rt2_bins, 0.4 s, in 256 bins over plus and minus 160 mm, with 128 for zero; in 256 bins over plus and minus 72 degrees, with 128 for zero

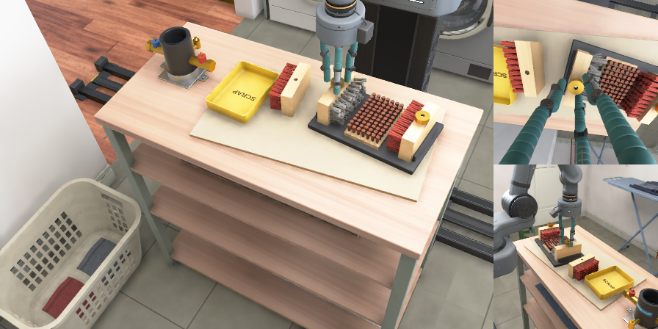R 430 22 116, 0 0 -100, -79 61 0, 39. Base. Camera 1274 371 961, -49 -38 -78, -50 86 -10

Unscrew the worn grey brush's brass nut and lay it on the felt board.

0 128 128 128 128 128 43 176 128 128 128
